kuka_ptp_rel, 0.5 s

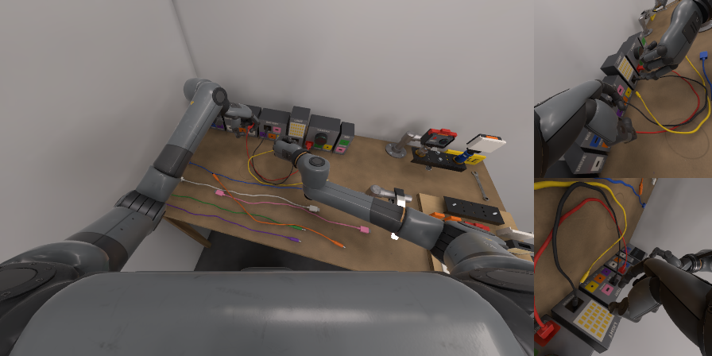R joints 22 47 -58 107 -33 -32 -2, 598 -78 940, 94 -21 -27, 19 97 -12, 14, tips 25 25 124, 26 75 125, 6 35 77, -12 33 68. L joints 35 22 -20 92 53 -79 -23, 627 80 954, -1 -5 -100, -52 85 -4, 5, tips 25 -32 108, 26 -67 110, 6 -39 74, -13 -37 66. Torso joints 701. Base. Head 0 58. Camera 119 0 1441, 53 0 -85, 0 -100 0

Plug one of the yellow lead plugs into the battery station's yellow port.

R: GRIP(13.7)
L: PTP_REL {A1 0.04, A2 -0.05, A3 -0.05, A4 -0.06, A5 -0.04, A6 0.04, A7 0.02}
L: GRIP(0.0)
L: SET_thumb({thumb_x 0.1, thumb_y -0.1, thumb_z 5.4})
L: SET_index({index_x -1.0, index_y 5.1, index_z 1.4})
L: SET_middle({middle_x 0.0, middle_y 2.4, middle_z 2.3})
L: SET_ring({ring_x 0.3, ring_y 2.3, ring_z 1.8})
